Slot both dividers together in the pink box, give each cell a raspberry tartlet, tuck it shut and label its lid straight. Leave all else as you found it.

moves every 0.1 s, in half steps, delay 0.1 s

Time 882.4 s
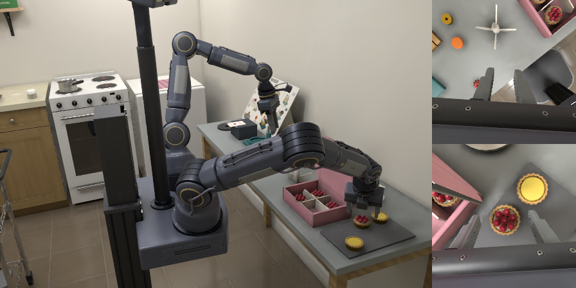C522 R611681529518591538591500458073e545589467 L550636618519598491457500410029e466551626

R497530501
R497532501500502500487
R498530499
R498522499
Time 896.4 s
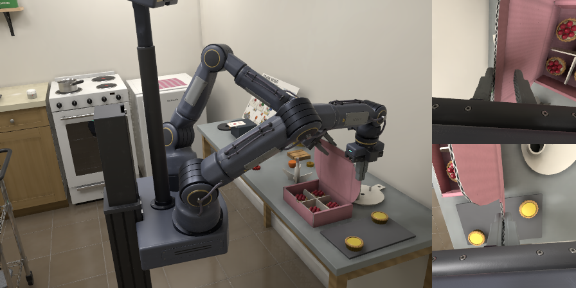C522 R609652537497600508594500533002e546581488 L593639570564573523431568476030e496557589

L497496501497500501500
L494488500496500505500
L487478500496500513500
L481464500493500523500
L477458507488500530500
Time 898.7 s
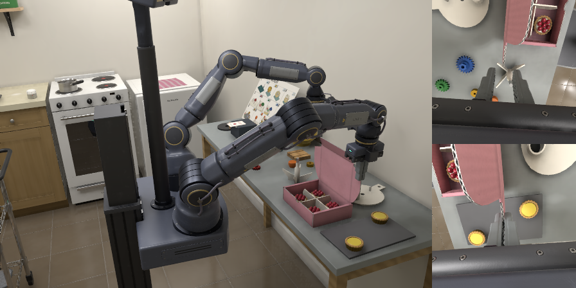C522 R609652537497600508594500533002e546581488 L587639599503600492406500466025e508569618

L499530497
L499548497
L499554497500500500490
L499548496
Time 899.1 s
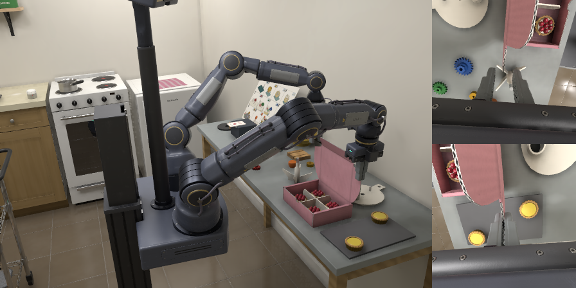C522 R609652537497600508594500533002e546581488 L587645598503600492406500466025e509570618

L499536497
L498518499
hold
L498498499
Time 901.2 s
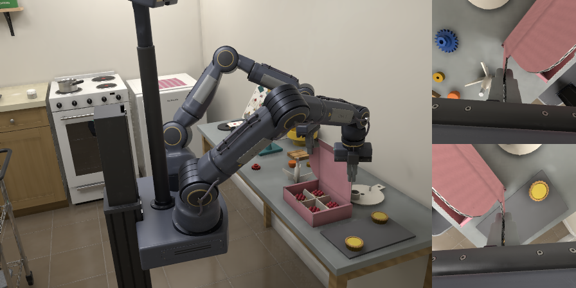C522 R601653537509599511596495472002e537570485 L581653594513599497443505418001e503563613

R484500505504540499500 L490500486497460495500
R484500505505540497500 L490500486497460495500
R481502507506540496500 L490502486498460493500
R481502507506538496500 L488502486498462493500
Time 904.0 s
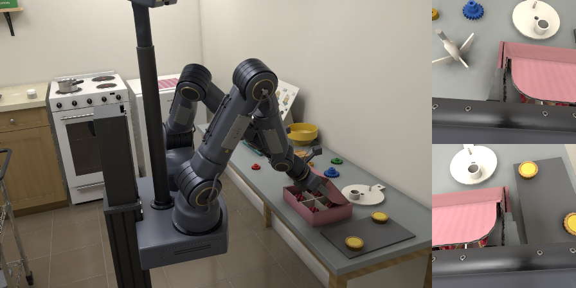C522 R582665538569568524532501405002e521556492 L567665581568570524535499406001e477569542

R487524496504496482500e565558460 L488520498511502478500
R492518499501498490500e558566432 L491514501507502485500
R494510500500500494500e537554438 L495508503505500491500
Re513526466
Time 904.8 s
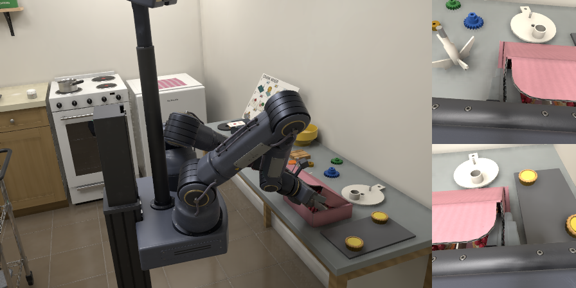C522 R580670536580553528534499406002e537573478 L564670580579555528533502405001e468596521

R497500501499500502518
hold
hold
hold
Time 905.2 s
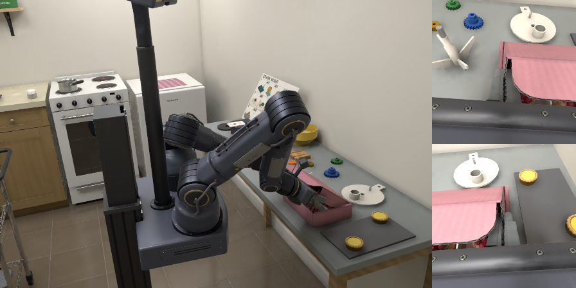C522 R580670536580553528534499406002e537573478 L564670580579555528532502405001e467597521

hold
hold
R490492497
R471482491
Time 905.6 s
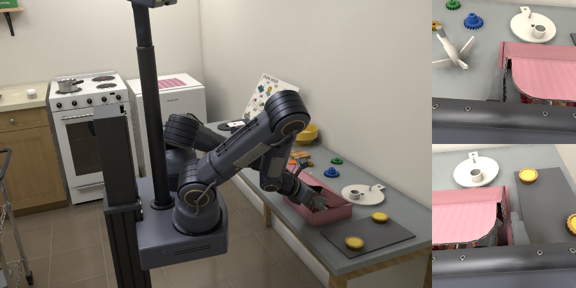C522 R580670536579554528534499406020e537573478 L564670580579555528532502405001e467597521

R465474472498500506500
R479478441495500515500
R504486428494498525540e403452441
R527492442496496532540e419466453
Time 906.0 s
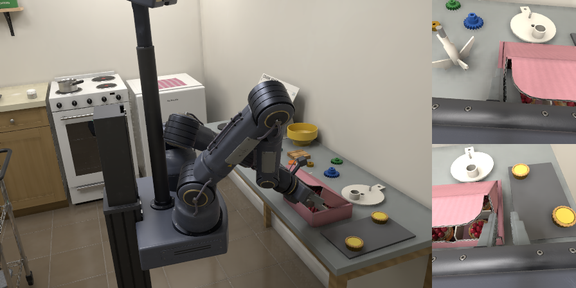C522 R575666528575560527534499406020e527565473 L564670580579555528532502405001e467597521

R540492469500494532540e447478481
R535490497504494527540e475484507
R527490509505494523540e493486523
R524492510504494520540e499480544
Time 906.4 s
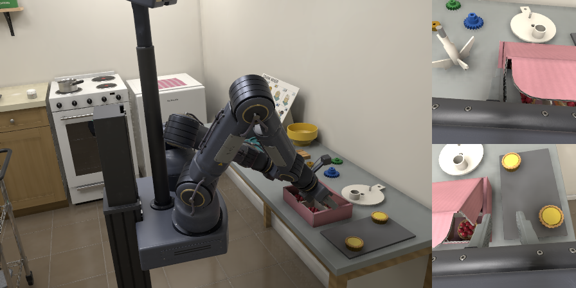C522 R583665522560574530537507407044e515560468 L564670580579555528532502405001e467597521

R522494511505496516529
R520494511506496514500
R518490508505496512500
R517488506503498511500
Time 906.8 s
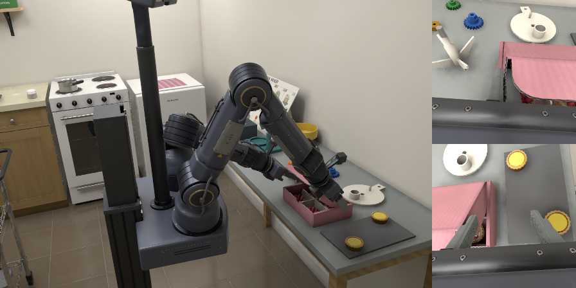C522 R588663524550579535539516409080e515556480 L564670580579555528532502405001e467597521

R516492503503498511500
R515494505503498511500
R521494507503496516500
R536488512507494525500
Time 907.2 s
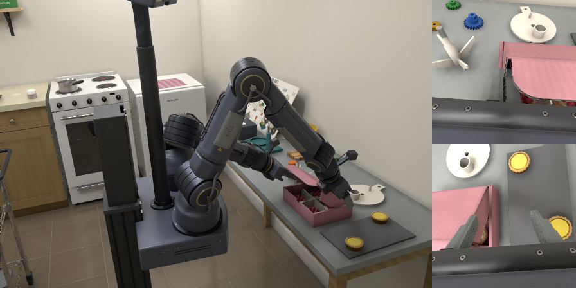C522 R591662525542582538539521411080e516554492 L564670580579555528533502405001e467597521

R541486517508492534500
R531492527509490537500
R511502537509490537500
R490512549511492537500
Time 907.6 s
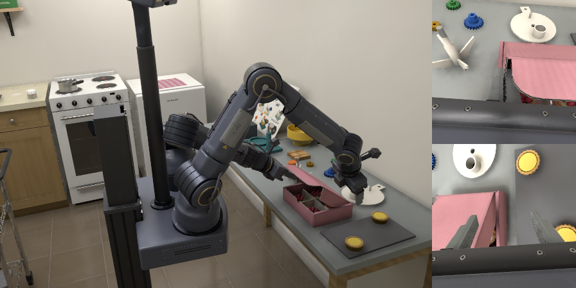C522 R599660529519587545538536415080e525559502 L564670580579555528532502405001e467597521

R475518559511492537500
R467520563511490537500
R468524559510490535500
R473534550508492528500
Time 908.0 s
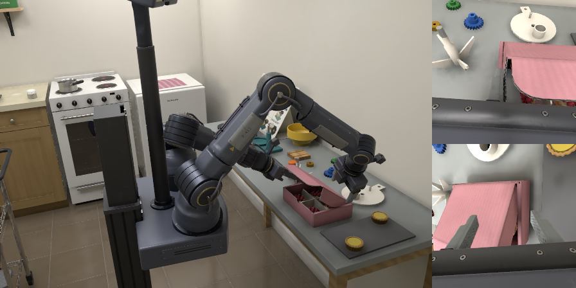C522 R594664541492585552532551420080e535567509 L564670580579555528532502405001e467597521

R479542539507496519500 L497498501498500499518
R486542523503498509500
R492530512
R496516505 Le510484509
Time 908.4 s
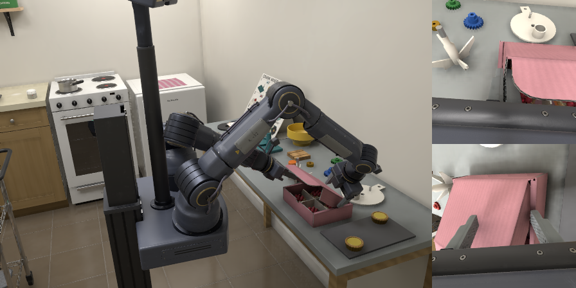C522 R591673548481582554527558423080e541574513 L564670580579555528532502405001e467596521

Le517468518
Le520460523
R497504501 Le519464525
Le519464527
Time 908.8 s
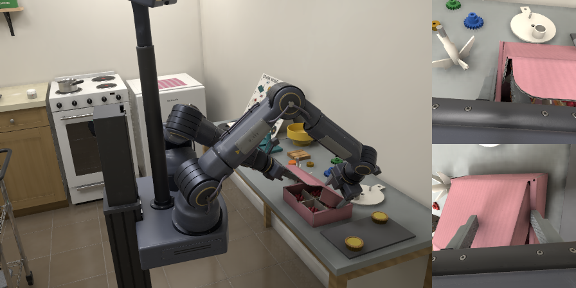C522 R591673548481582554527558423080e542575514 L564670580579555528533501405019e470591524

Le521462528
L499498502e522462530
Le525462533
Le526462538
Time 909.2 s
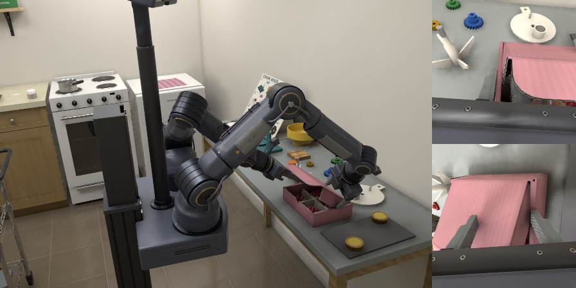C522 R591673548481582554527558423080e542575514 L564670580579555528533501405019e474583529

Le528458543
L496498501e527458547
L482488496e499466529
L465478493e465472512
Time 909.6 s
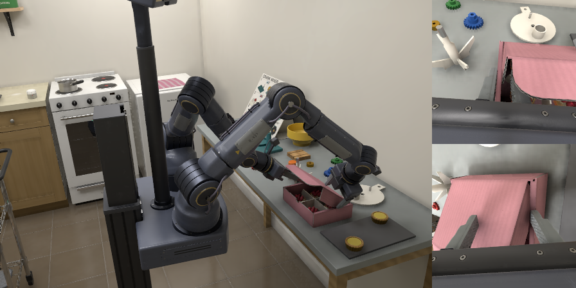C522 R591673548481582554527557423080e542575514 L564670580579555528533501406019e479575538

L450476513498500508500
L444478545494500517500
L443466553493500521500
L446452537494498519500
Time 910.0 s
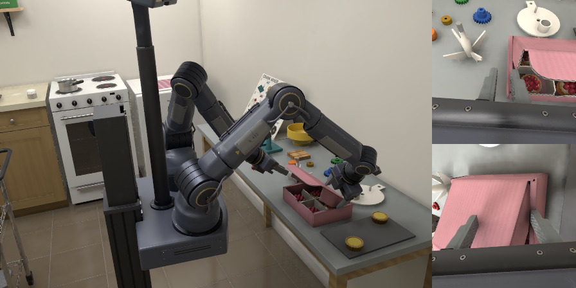C522 R591673548481582554527558423080e542575514 L554665585575561526532501405019e474565546

L463462517496498513500e445456552
L484484505498500506500e486472544
Le512482535
Le516484537
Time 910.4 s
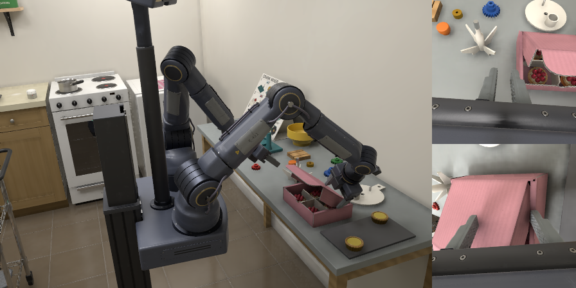C522 R591673548481582554527557423080e542575514 L548659588569568525532501405019e465555559

Le517484543
Le519484550
Le524484556
Le526484563
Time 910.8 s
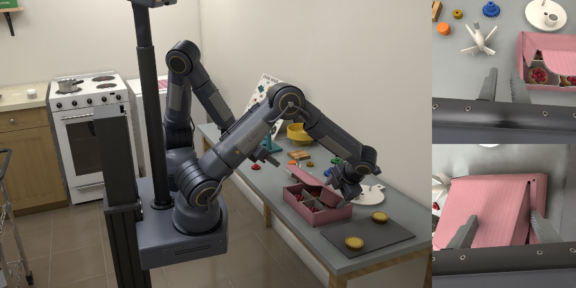C522 R591673548481582554527557423080e542575514 L548659588570567525532502405019e469552567

Le528488564
R497506503497500497500 L493486489497500501520e498486552
R497508503491500495500 L484460465496498505500e457482541
R496514505482500492500 L485454436495500509500e454484533
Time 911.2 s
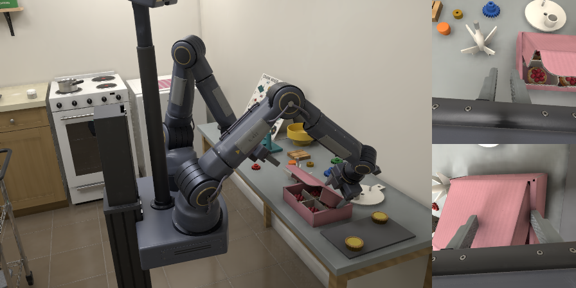C522 R591673548481583553527556422080e542575514 L547657587569568525533501406019e472549579

R496520507472498489500 L502480415496500511500e493500496
R495522509468498488500e472498573 L522510404496500511500
R496522507474498489500e474504574 L530528400497498510500
R496520505482500492500e483508551 L529532411496498507500
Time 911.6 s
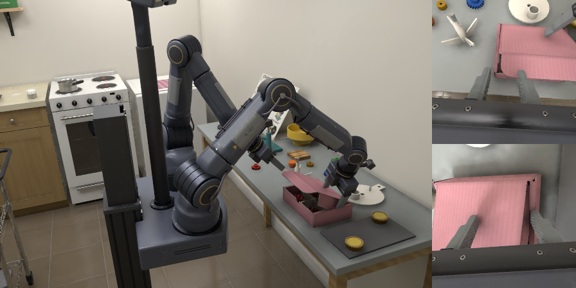C522 R591675549487592536531538413080e537573523 L549654569564574523533501406039e469548579

Re494506525 L522530431496500507500
L514522456
L504510480
L499502496
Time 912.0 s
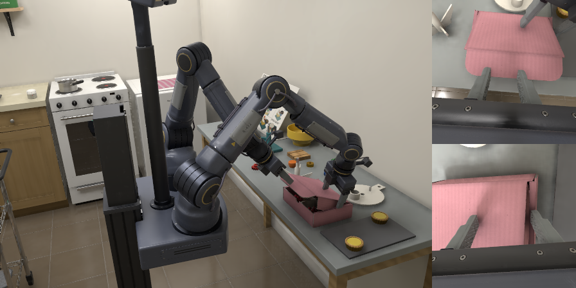C522 R591676549490595530531532410080e534573530 L553660556560577522534501406039e477553569

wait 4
L500498500
hold
hold
L501518503499500502500
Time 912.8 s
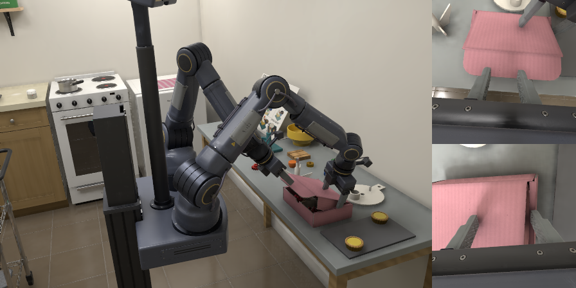C522 R591676549490595530531532410080e534573530 L553660556561576522533500406039e478553569

L503536503
L507548504499500504500
L510548503498500506500
L513540504497500510500
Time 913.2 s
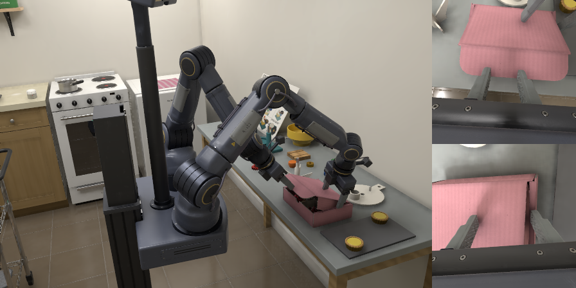C522 R591676549490595530531532410080e534573530 L554666556559578521533500406039e481556565

L515528505496500513500
L515518507493500517500
L515510507493500517500
L515508505494500517500
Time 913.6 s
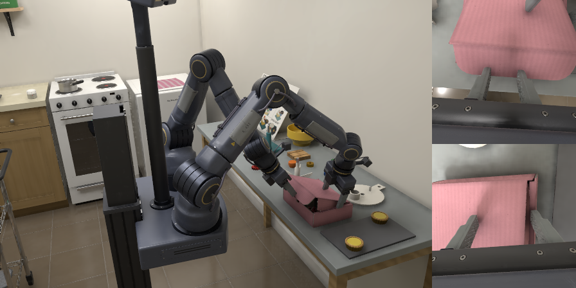C522 R591676549490595530531531410080e534573531 L557673557552583519533500406039e489558568

L515506505494498517500
L515504505493498517500
L515502505493500517500
L515500505493500517500
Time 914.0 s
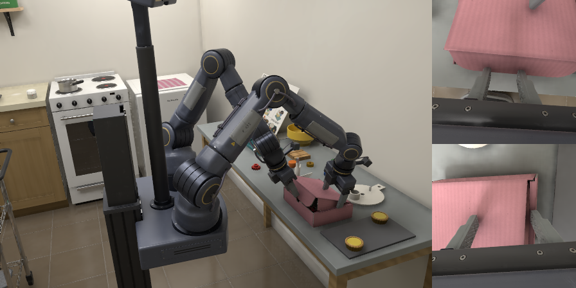C522 R591676549490595529531531410080e534573531 L559674558541590515534500406039e498560579

L513502504495500515500
R495514503498498499500 L507506504496500511500
R495516503492498498500e493510527 L501512503497500510500
R495516503489498496500e490514539 L497516501498498508500
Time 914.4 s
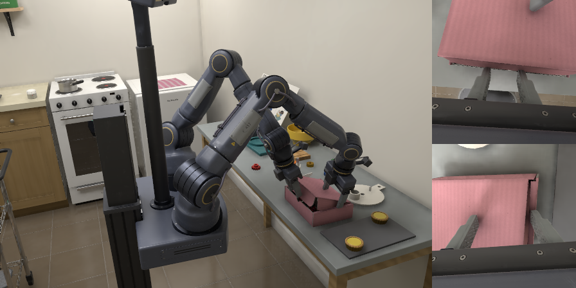C522 R591676549491595529532530410080e534573531 L561675558531594511533500406039e504562587

R495516503489500496500e488514538 L497518501498498508500
R495516503490500497500e489514534 L498516499498498506500
R495518503490500497500e489516534 L500512500499500504500
R495518503490500497500e493514527 L499508502e503504497
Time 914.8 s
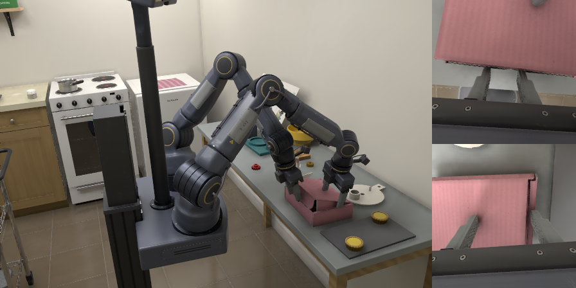C522 R591677549493597522532523408080e531575538 L560678558525596509534500406039e507564589

Le499500496
hold
L501498503500500500500
hold
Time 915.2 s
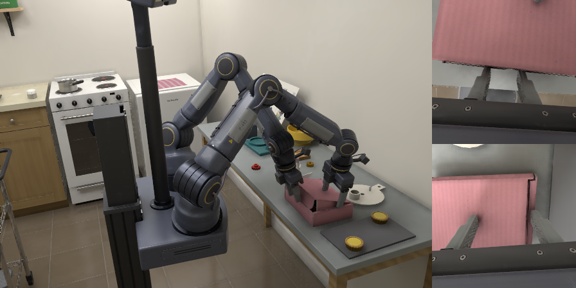C522 R591676549493598520532522408080e530576540 L560680558524597509533500406039e508565588

L501498503
L499498502
R494520504 L484490505502498494500
L466482514504498489500
